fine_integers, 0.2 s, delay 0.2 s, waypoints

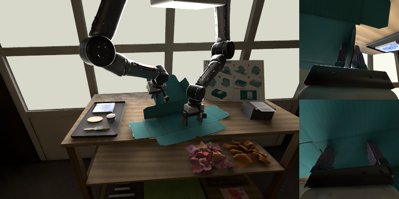R -101 -4 15, 0 0 -100, 19 98 0, 84. L 106 118 127, 52 -11 -85, 19 98 -1, 18. Base. Camera -580 548 480, 78 -46 -43, -51 -86 -2
-10123,-415,1481,2952,31246,-12,8394,10609,11780,12718,2436,25719,-787,1819,0,0,0

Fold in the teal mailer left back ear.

-10078,-527,489,2845,31264,-308,8450,10331,11950,12995,2364,25630,-721,3046,25,13,-7
